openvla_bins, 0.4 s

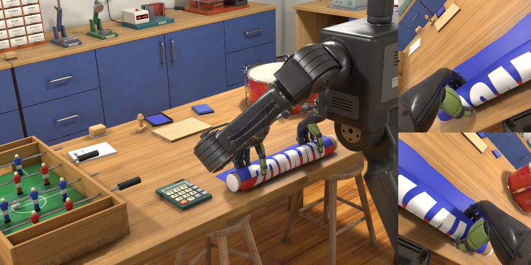R 384 54 1921, 19 96 21, -58 -6 81, 55, tips 15 7 124, 21 78 125, 4 77 125, -13 77 122, -27 74 109. L 179 120 1791, 18 96 21, 58 7 -81, 55, tips 15 -7 124, 21 -77 125, 4 -78 126, -12 -78 122, -27 -75 109. Base. Camera 851, -6 -92 -39

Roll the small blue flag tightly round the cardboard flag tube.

133 129 123 168 114 156 107 128 128 128 128 128 128 128 128 128 128 128 128 128 128 128 132 129 123 169 113 156 107 128 128 128 128 128 128 128 128 128 128 128 128 128 128 128 128 128 128
